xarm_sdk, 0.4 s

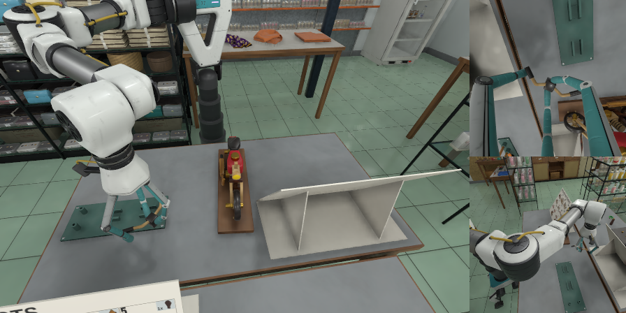R 646 -415 954, 1 -1 -100, -49 87 -1, 45, tips 0 -54 199, 14 6 201, -15 8 201. Base. Camera 966 -352 1411, -64 33 -69, 46 89 0
arm.set_servo_cartesian([645.8, -414.6, 953.6, -179.5, 0.3, -150.8])
arm.set_gripper_position(217)
arm.move_thumb(0.0, -54.1, 199.4)
arm.move_index(14.3, 6.1, 200.7)
arm.move_middle(-14.8, 7.5, 200.6)
base.move(0.0, 0.0, 0.0)

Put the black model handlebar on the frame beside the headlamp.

arm.set_servo_cartesian([628.7, -305.0, 1026.5, -179.7, -0.1, -175.8])
arm.set_gripper_position(144)
arm.move_thumb(0.0, -54.3, 199.4)
arm.move_index(-6.6, 3.4, 193.8)
arm.move_middle(7.3, 4.9, 193.6)
base.move(-0.1, 0.1, 0.0)
